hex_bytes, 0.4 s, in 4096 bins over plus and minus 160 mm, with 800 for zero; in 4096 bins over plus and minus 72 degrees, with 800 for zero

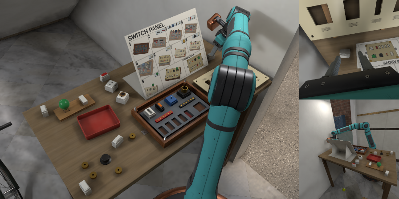R 356 788 1100, -20 96 21, -73 0 -68, 54. Base. Camera 1710, 1 72 69, 100 -2 0

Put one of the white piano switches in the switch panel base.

75174891D8487C88F0825800800800
